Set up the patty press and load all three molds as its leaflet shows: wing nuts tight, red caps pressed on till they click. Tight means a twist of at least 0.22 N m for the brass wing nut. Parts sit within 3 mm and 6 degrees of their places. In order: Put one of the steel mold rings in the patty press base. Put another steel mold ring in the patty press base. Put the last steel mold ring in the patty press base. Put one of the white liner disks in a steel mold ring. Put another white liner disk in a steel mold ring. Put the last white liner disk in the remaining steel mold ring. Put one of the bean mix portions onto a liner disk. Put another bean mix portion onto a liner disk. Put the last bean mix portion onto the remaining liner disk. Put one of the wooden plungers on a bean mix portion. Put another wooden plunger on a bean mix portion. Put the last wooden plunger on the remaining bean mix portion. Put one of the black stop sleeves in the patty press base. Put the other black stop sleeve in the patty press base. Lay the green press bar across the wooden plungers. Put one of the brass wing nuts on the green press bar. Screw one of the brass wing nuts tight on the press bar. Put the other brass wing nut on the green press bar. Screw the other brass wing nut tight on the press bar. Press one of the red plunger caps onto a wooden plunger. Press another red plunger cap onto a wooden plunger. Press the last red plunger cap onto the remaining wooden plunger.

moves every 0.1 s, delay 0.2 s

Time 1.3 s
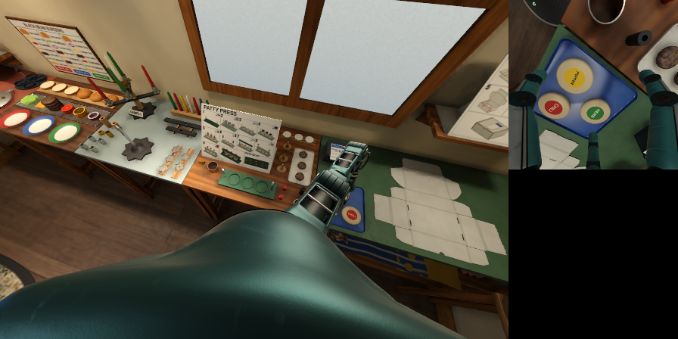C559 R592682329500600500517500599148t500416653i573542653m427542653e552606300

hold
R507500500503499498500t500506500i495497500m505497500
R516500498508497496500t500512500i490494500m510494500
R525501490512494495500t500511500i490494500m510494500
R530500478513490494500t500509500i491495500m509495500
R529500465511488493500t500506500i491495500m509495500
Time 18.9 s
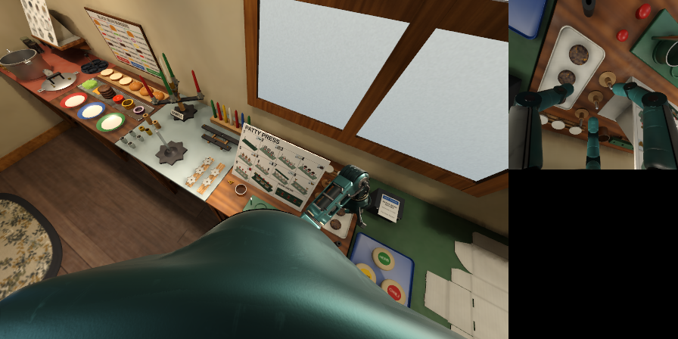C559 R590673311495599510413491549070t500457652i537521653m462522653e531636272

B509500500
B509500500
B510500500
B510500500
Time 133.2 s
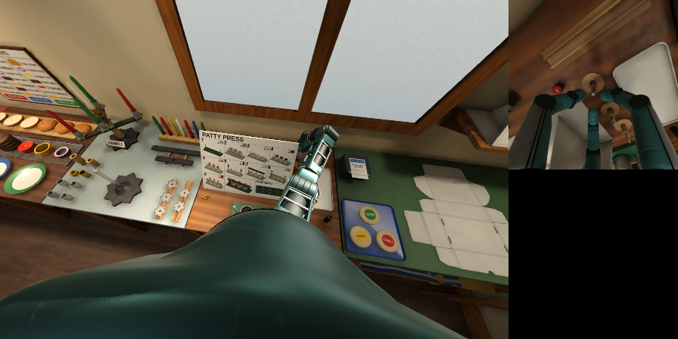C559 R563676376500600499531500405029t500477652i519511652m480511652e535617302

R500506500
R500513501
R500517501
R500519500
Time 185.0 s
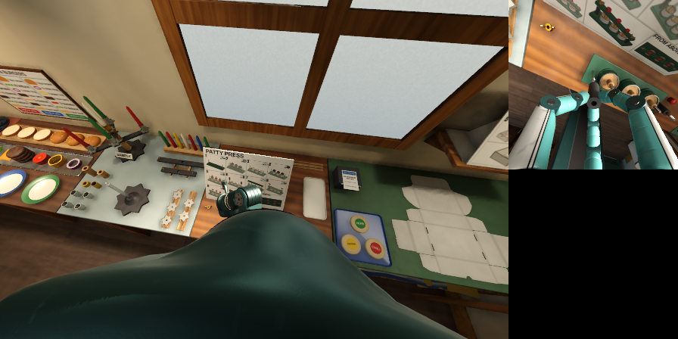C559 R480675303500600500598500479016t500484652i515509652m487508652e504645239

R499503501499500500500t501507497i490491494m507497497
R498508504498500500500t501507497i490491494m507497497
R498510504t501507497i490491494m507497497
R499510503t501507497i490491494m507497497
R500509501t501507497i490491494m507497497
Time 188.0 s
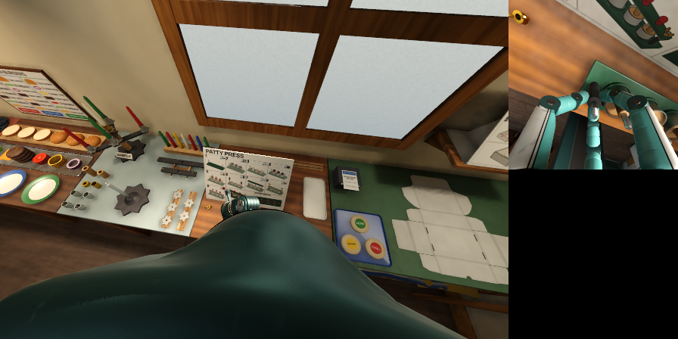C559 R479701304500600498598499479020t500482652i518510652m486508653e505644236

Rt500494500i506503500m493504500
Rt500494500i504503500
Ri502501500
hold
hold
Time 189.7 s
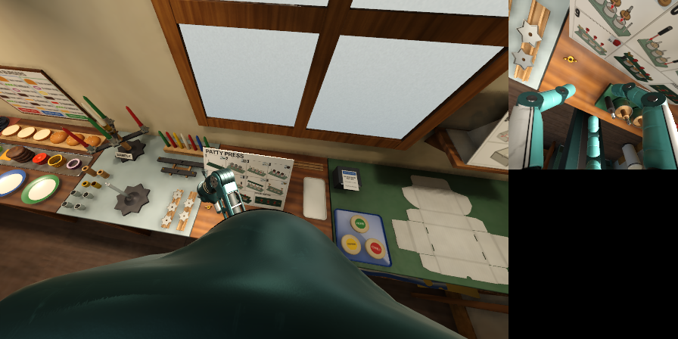C559 R457681321503600499599497487065t500460652i535520652m465520652e498644259

R459485528502496499500
R459485528502497499500
R459484527502497499500
R460484526502496499500
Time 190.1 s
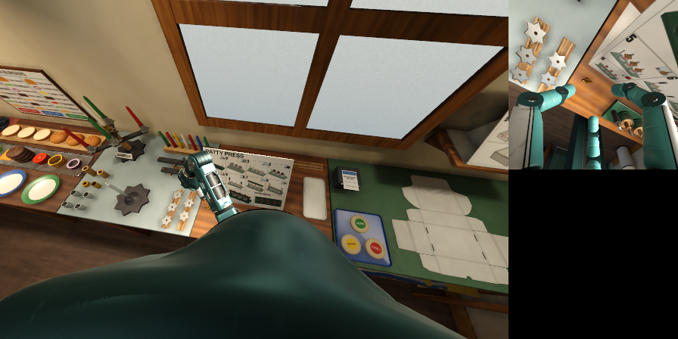C559 R438675333505600501600496493065t500460652i535520652m465520652e487638276

R465485523502496500500
R472488519
R485493510501499500500
R496497502
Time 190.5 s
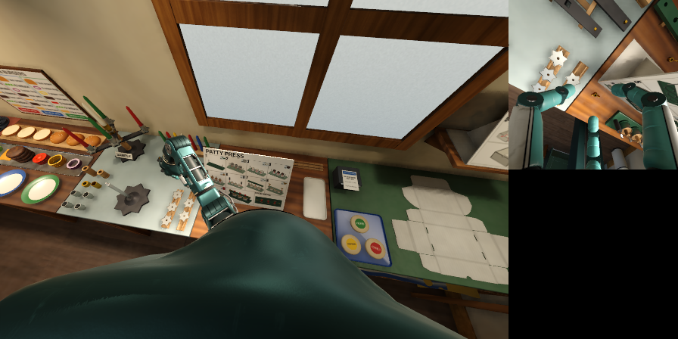C559 R422668344506600503600494498065t500460652i535520652m465520652e474628289

hold
hold
hold
hold
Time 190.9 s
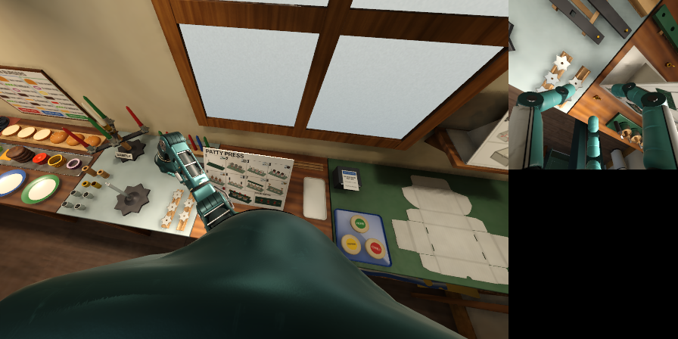C559 R419667346506600504600494499065t500460652i535520652m465520652e471625292

B504500500
B515500500
B530500500
R501502505 B543500500
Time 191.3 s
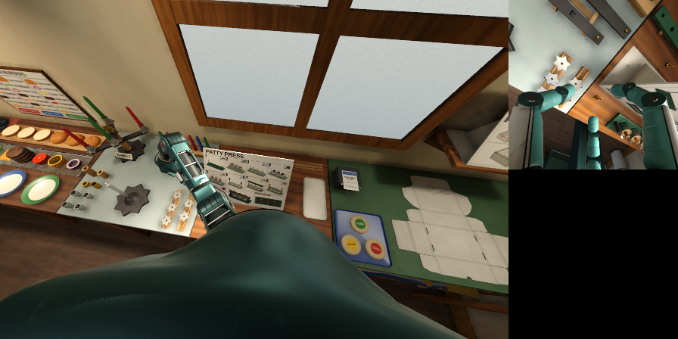C559 R420667346506600504600494499065t500460652i535520652m465520652e471625292

B552500499
B555500499
B552500500
B544500500
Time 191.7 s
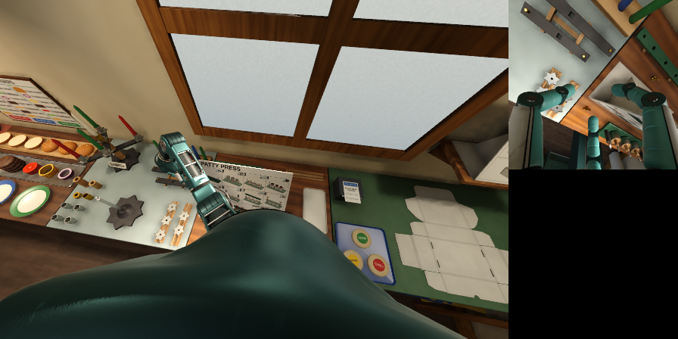C559 R419667346506600504600494499065t500460652i535520652m465520652e470625288

B531500500
B515500500
hold
hold
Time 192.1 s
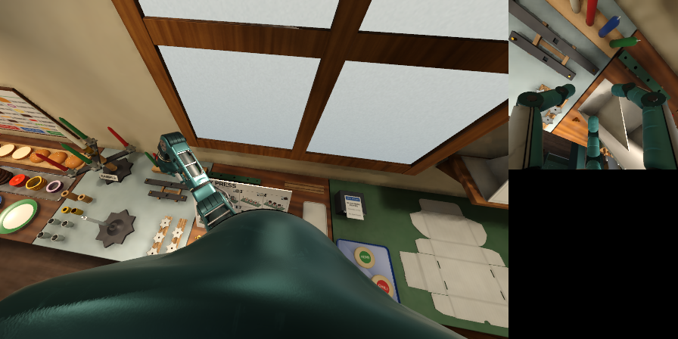C559 R419667345506600504600494499065t500460652i535520652m465520652e471625290

hold
hold
hold
hold
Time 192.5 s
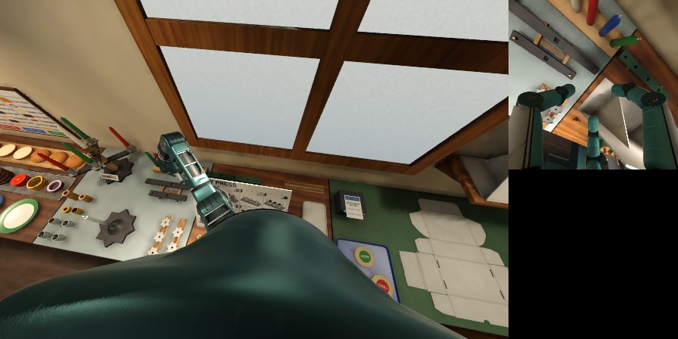C559 R419667346506600504600494499065t500460652i535520652m465520652e471625293

hold
hold
hold
R500503500e500503500
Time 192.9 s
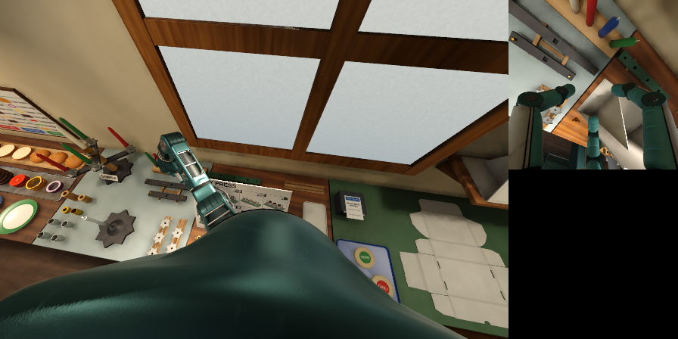C559 R419667346506600504600494499065t500460652i535520652m465520652e471625292

R500509501e500509500
R500513501e500514500
R500512500e500512500
Re500506500
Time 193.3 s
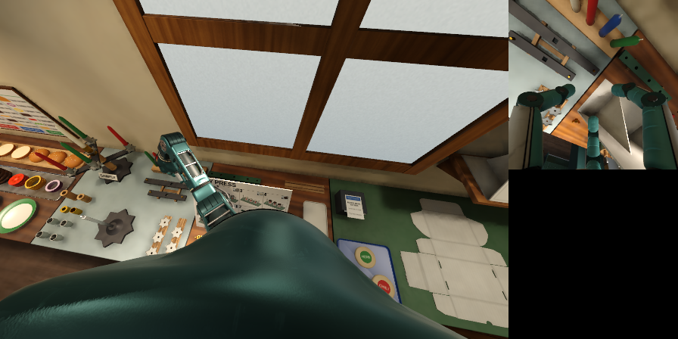C559 R419667346506600504600494499065t500460652i535520652m465520652e471624292

hold
hold
hold
hold
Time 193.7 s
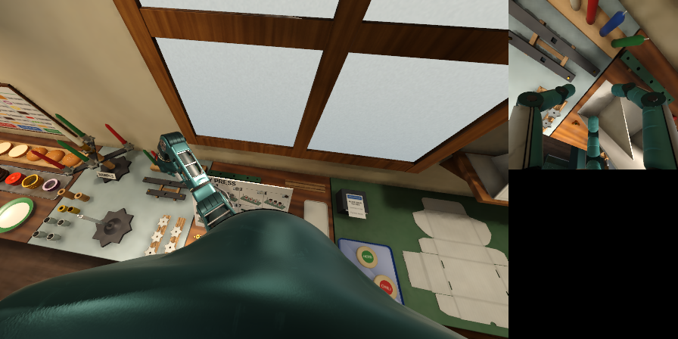C559 R419667346506600504600494499065t500460652i535520652m465520652e471625292

R503510509500499500500
R508519517499497500500
R519522520499495500500
R530523519499494500500
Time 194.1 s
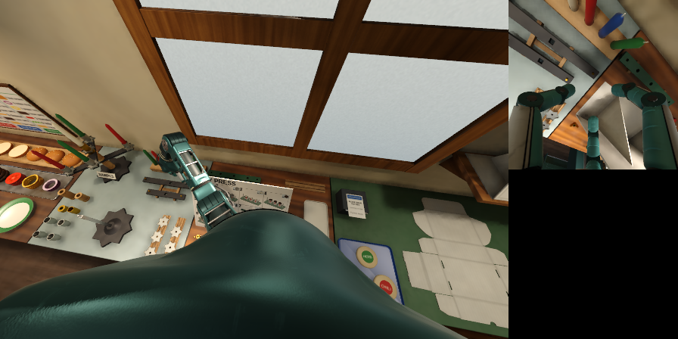C559 R420670349506600504600494500065t500460652i535520652m465520652e471625293

R538524517499493500500
R542522515500492500500
R544521513500491501500
R544522512499491501500
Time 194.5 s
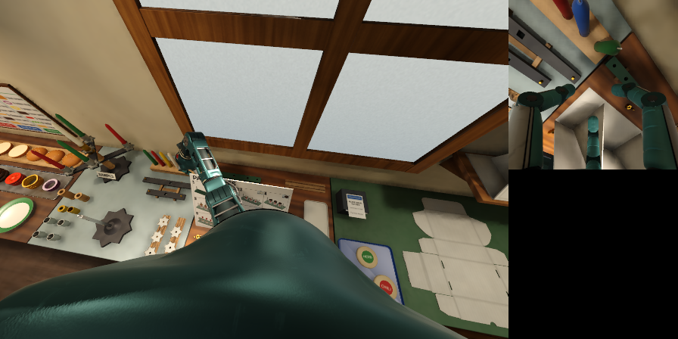C559 R434680356506600503599494510065t500460652i535520652m465520652e477624297

R544523511499492500500
R544522510500492500500
R544522507501492500500
R541522504501492500500
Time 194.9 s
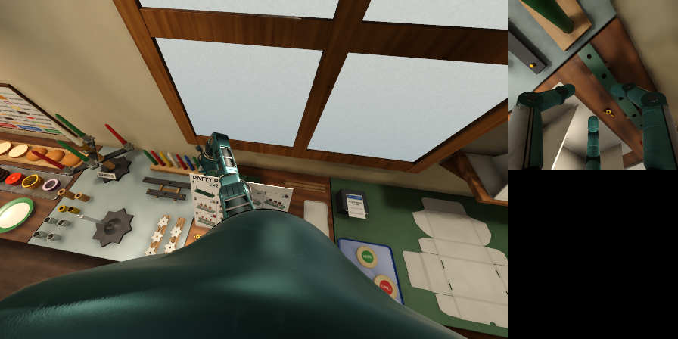C559 R454690362505600503597495523065t500460652i535520652m465520652e486624301

R534519502501494501500
R524514501501496501500
R513508500
hold
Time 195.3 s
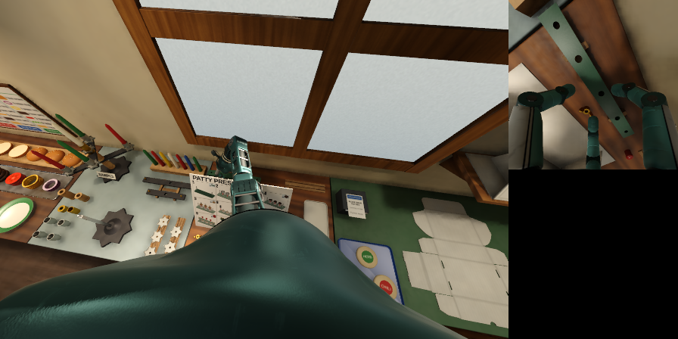C559 R470699363503600505594496533065t500460652i535520652m465520652e494623304

hold
hold
hold
hold
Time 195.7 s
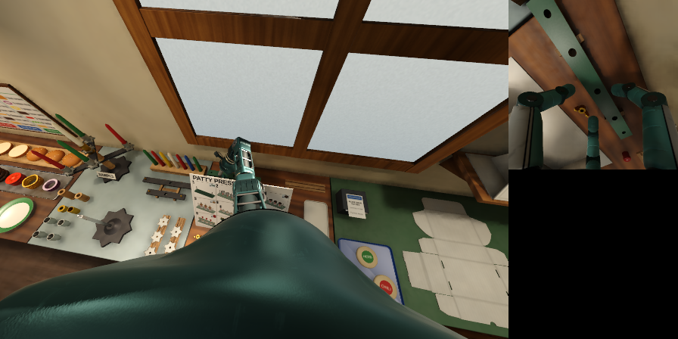C559 R472700363503600505594496534065t500460652i535520652m465520652e496623304

R500506500500499501500
R500511500
R500513500500500501500
R500513501
R500512500
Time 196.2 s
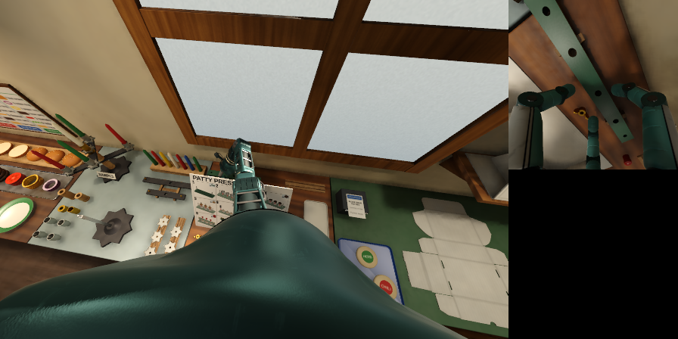C559 R472703363502600505594497535065t500460652i535520652m465520652e496622305

R500509501
R500505500
hold
hold
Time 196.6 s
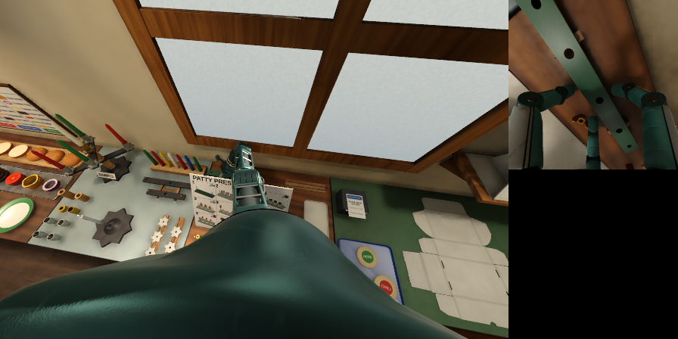C559 R472708364501600505594497534065t500460652i535520652m465520652e495617310

hold
Rt500503500i498499500m502499500
Rt500508500i493496500m507496500
Rt500512500i490494500m510494500
Rt500502500i498499500m502499500
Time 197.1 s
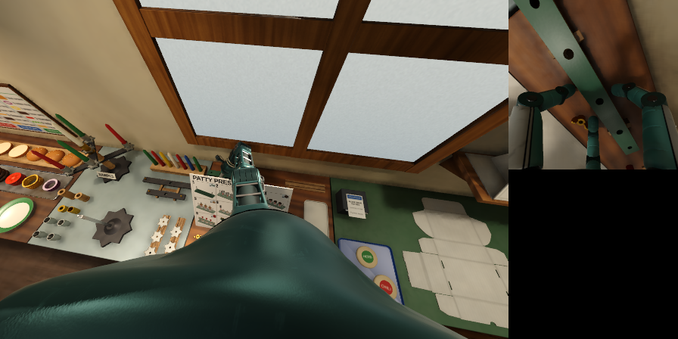C559 R472708364501600505594497534062t500461652i534520652m466520652e495617310

Rt500507498i491495497m509495497
Rt500512496i484491494m515491494
Rt500518493i477487490m521488490
Rt500514495m517490493
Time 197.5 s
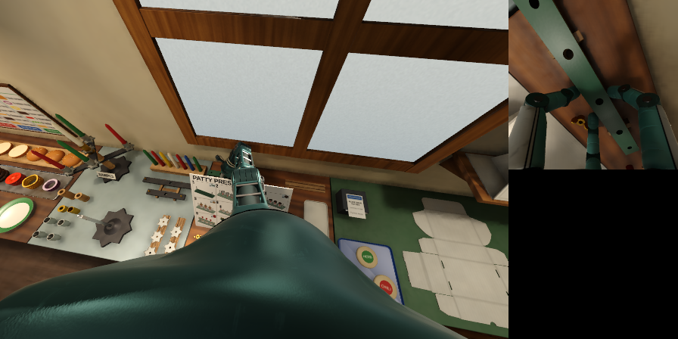C559 R472708364501600505594497534044t500470651i527516652m475515651e495617310

R500498501i479488491
R500490501
R500480501t500507497i479488491m511494495
R500474499t500504498i481489492m508496496
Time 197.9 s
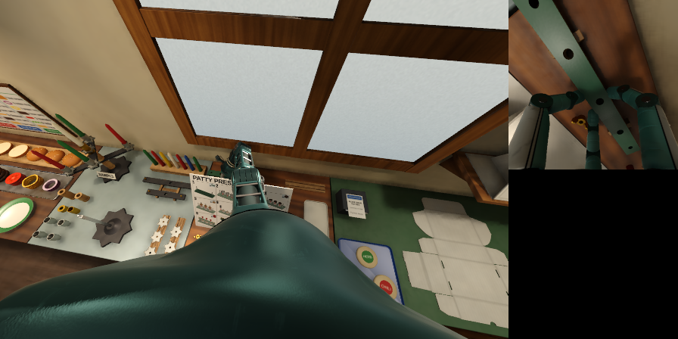C559 R472708364501600505594497534034t500478649i528516652m481511649e495617310

R501473498500499500500t500502499i483490493m505497497
R501478494499496499500t500501499i485491494m504498498
R500484491499493498500t500501500i486492495m502499499
R494487490498490497500t500501500
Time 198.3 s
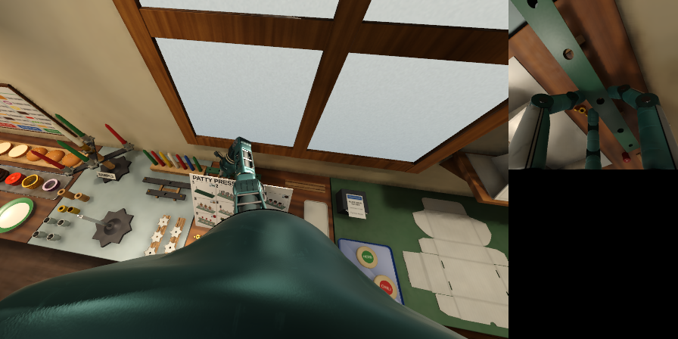C559 R472698363501600505594497535034t500478649i528516652m482510649e496624303

R488486490498489497500t500502499i485492494m504498498
R477481492497487497500
R467478492497484496500t500501499i486492495m503498499
R460475495497482496500
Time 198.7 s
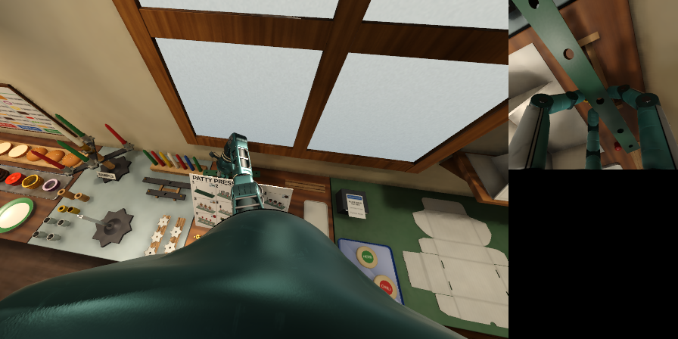C559 R469691358505600502587495550035t500478650i528516652m482511649e492624302

R456473496496482497500t500502499i485491494m504498498
R455472496497482497500t500503499i484491494m505497498
R455473494498482497500m505497497
R458474491498482498500t500503499i483490493m506497497
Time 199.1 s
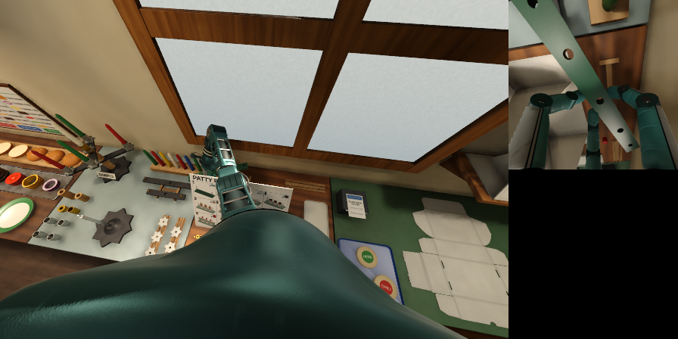C559 R451680356510599499570493571035t500478649i528516652m482511649e479614308

R461476489499482498500i484491494
R464480488501481498500m505497498
R468483489502481499500m504498498
R473486490502482499500t500502499i485491494
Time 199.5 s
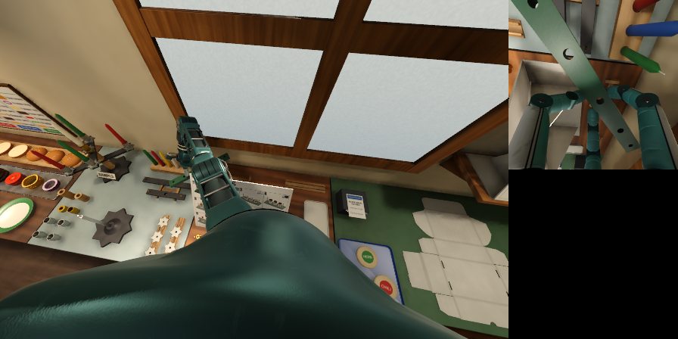C559 R435671353514599500550493586034t500478649i528516652m482510649e468604311

R476488492502483499500
R481491494502484500500
R485494496503486500500
R489497496503487501500
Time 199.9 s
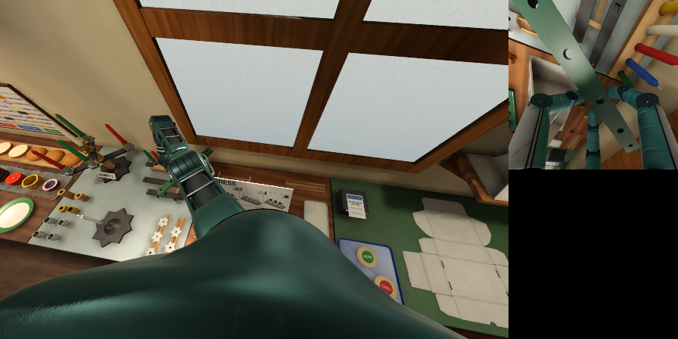C559 R422665349515599507523489597034t500478649i529516652m482510649e457595309

R490498497502488501500i484491494m505497498
R492501497502489501500t500503499
R493500498502489501500
R496501498501493500500
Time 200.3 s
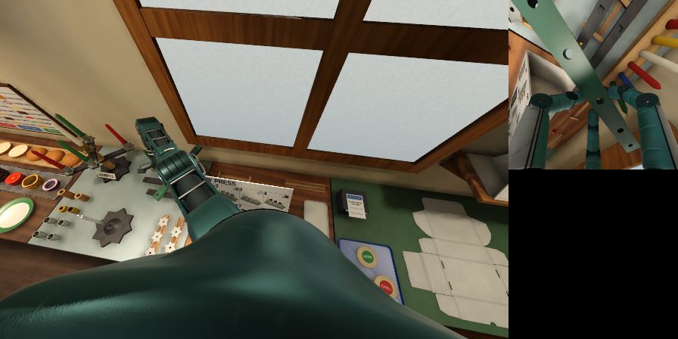C559 R416664347512598514503486599034t500478649i528516652m482510649e452592307

Rt500502499m504498498
Ri485491494
Rm503498498
Rt500501500i486492495
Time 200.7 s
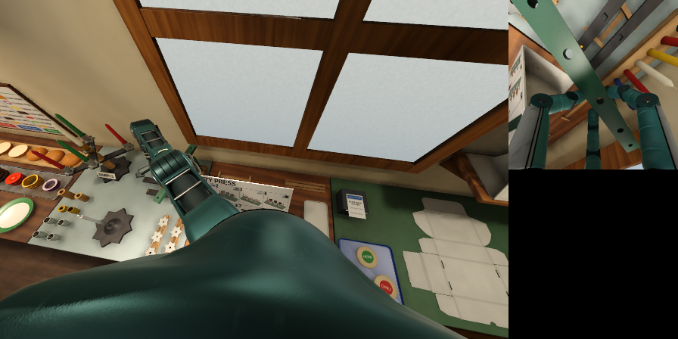C559 R414665347510598517493484598034t500478649i528516652m482510649e451592306

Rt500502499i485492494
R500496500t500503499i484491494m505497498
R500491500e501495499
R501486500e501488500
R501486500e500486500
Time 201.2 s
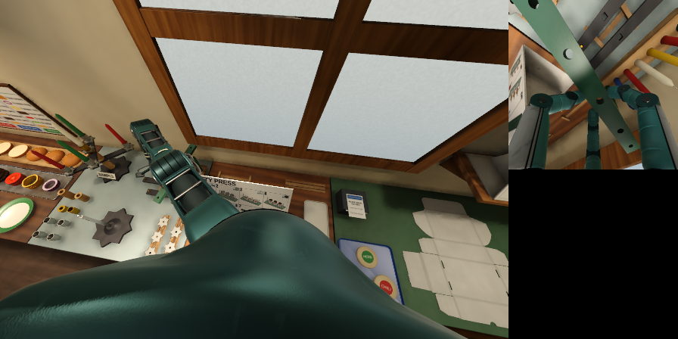C559 R414664347510598517493484598034t500478649i528516652m482510649e451591306

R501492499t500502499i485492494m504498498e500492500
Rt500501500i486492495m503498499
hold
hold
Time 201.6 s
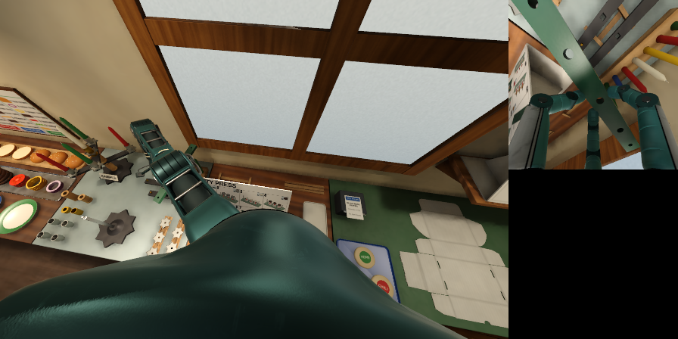C559 R414664347510598517493484598034t500478650i529516652m482510649e451592306

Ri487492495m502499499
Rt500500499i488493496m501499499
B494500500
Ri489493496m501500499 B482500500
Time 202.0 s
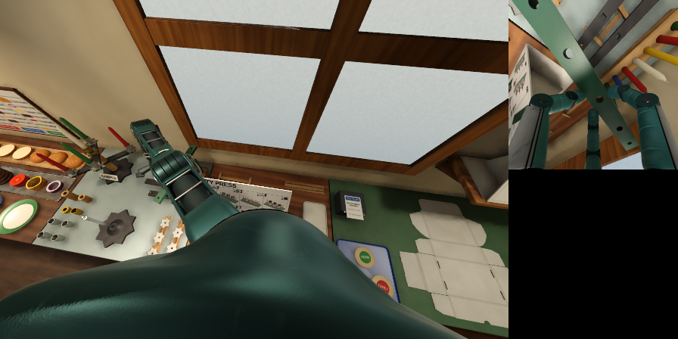C559 R415665347510598517493484598035t500477650i529516653m482511649e451592306

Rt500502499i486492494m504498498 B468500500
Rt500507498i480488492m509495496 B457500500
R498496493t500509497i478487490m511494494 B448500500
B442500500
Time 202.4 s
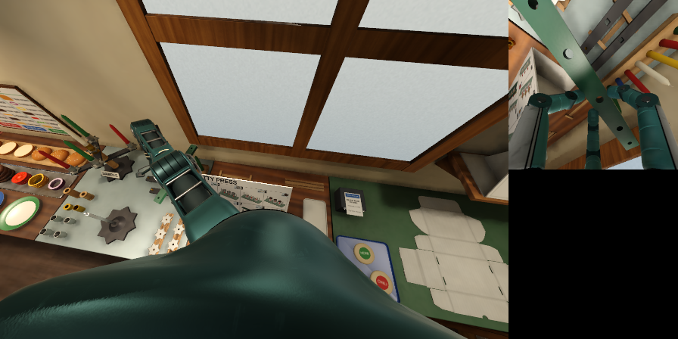C559 R414665346510598516493485599035t500477649i528516652m482511649e450592301

Rt500506498i480488492m508495496 B441500500
Rt500503499i482490493m506497498 B446500500
Rt500502499i484491494m504497498 B454500500
Rt500501499i485491494m503498498 B463500500
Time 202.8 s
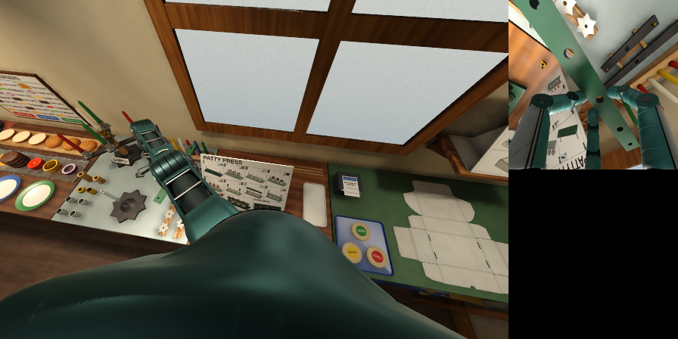C559 R414664347510598517493484598033t500479649i528516652m482510649e451592307

Rt500500499i487492495m502499499 B476500500
Rm501499499 B490500500
Rt500502499i485491494m504498498
Rt500505498i481489492m508496496
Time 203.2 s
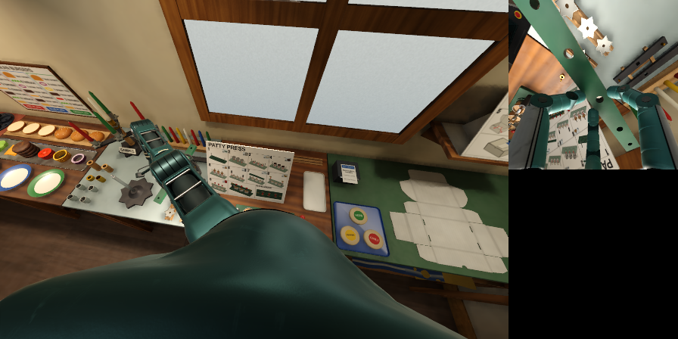C559 R414664347510598517493484598035t500478649i529516653m482510649e451592308

Rt500507498i478488491m510494495
Ri478487490
Ri479488491
Rt500504498i481489492m507496497
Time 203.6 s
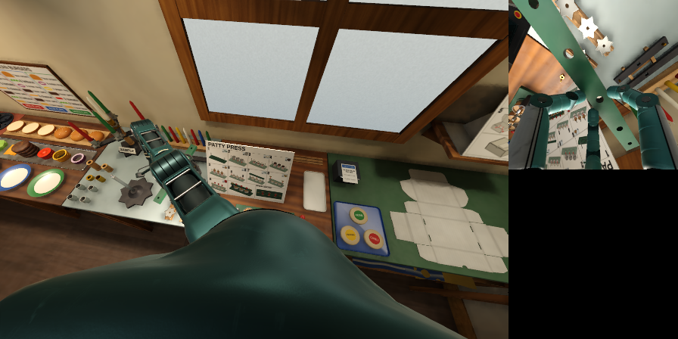C559 R414665346510598516493484599034t500478649i528516653m482510649e450592305

Rt500503499i483490493m505497498
Rt500501499i484491494m504498498
Rt500501500i486492495m503498499
R501500500500499500500t500501500i487492495m502499499
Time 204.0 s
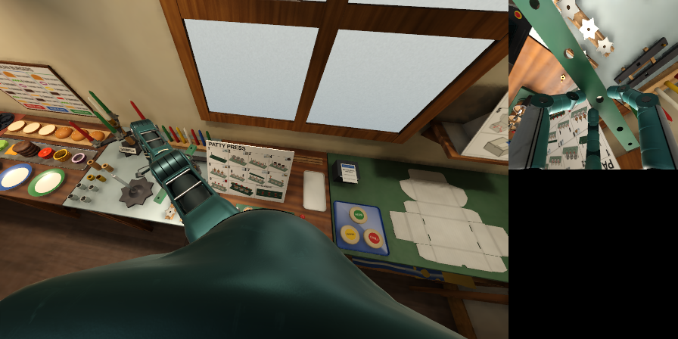C559 R414664347510598517493484598034t500478649i529517653m482510649e451592307

R503503499500495500500t500501500
R505508500501491501500m502499499
R508512502501486501500t500500499i488493495m501499499
R511515504501483500500i488493496
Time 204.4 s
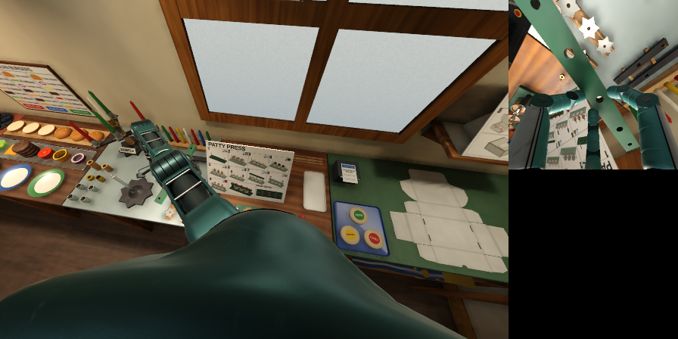C559 R415665347510598517490484598035t500478650i529517653m482511649e451592306

R512515505500482500500
R511514504500481500500t500503499i485491494m504498498
R511513503500481499500t500507497i480488491m509495495
R512513502500482499500t500508497i478487490m511494495
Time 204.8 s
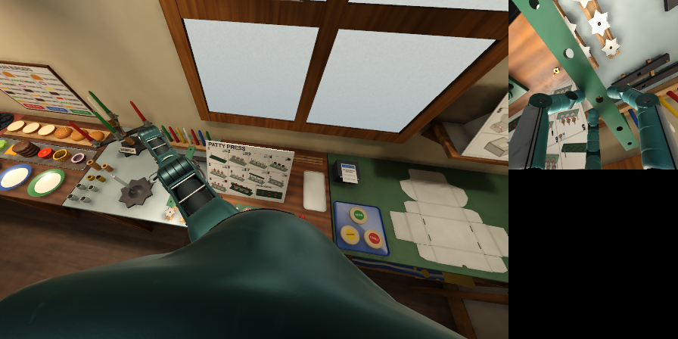C559 R419673349504598519463483592035t500477649i529517653m481511649e453598305

R512511503500482499500i479488490m510494495
R513511503500482499500t500506498i479488491m509495496
R513510503501482499500t500504498i480489491m508496496
R513511502501481499500t500503499i482489492m506496497
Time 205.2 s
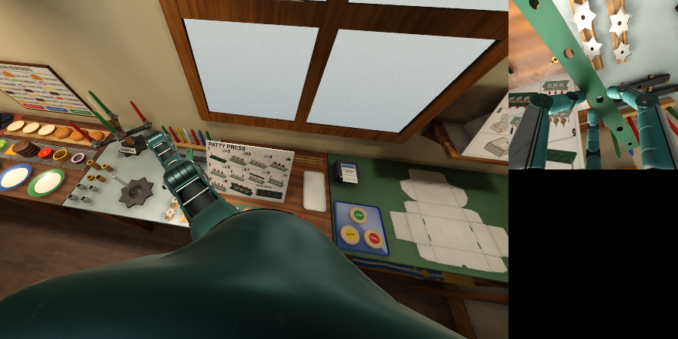C559 R424678350500598519442484580033t500479649i528516652m482510649e455601304

R513510502500481499500i483490493m505497497
R514509501500482499500t500502499m505497498
R515507501501483499500i484491494m504498498
R517506501501483499500t500502499
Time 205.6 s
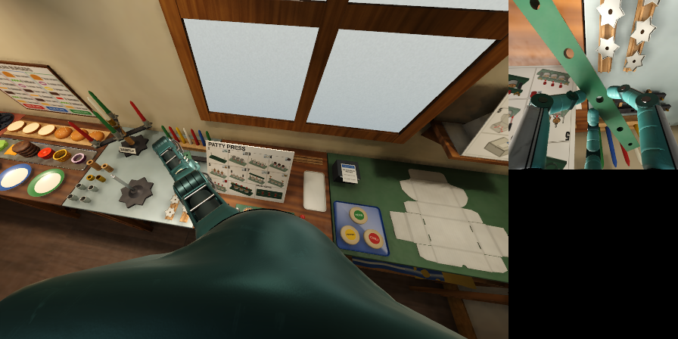C559 R430683351496598519421485559034t500478649i529516652m482510649e459609301

R519504500501483498500
R522503498501482498500m505497498
R526500497500482498500t500503499i483490493
R532499495500482498500
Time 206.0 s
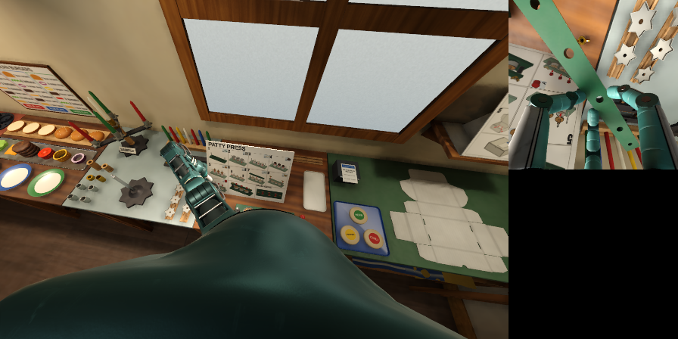C559 R437686351492598518408486536034t500478649i529516653m482510649e465619296

R540497490499482498500
R547496486498483497500i484491493
R549494482497485497500t500502499i484491494m504498498
R549494479497487497500i485491494
